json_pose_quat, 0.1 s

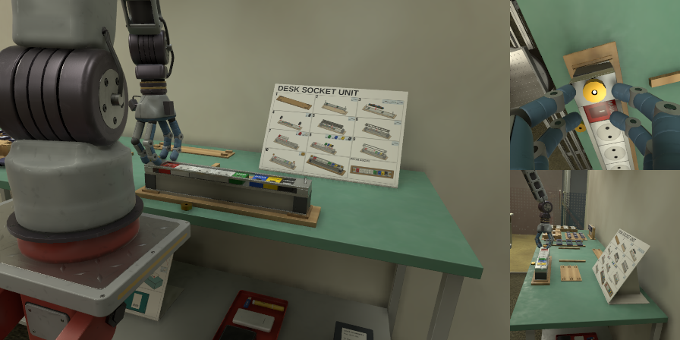R 621 78 99, -2 -7 -100, 97 -23 0, 39, tips 18 -28 146, 18 26 146, -18 25 147, -18 -25 147. Base. Camera -65 -368 322, 91 27 -30, 30 -95 4
{"arm": {"position": [0.621, 0.078, 0.099], "rotation": [0.021, 0.785, 0.619, -0.027], "gripper": 0.039, "thumb": [0.018, -0.028, 0.146], "index": [0.018, 0.026, 0.146], "middle": [-0.018, 0.025, 0.147], "ring": [-0.018, -0.025, 0.147]}, "base": [0.000, 0.000, 0.000]}

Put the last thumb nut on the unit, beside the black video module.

{"arm": {"gripper": 0.036, "thumb": [0.018, -0.026, 0.147], "middle": [-0.018, 0.026, 0.147]}}
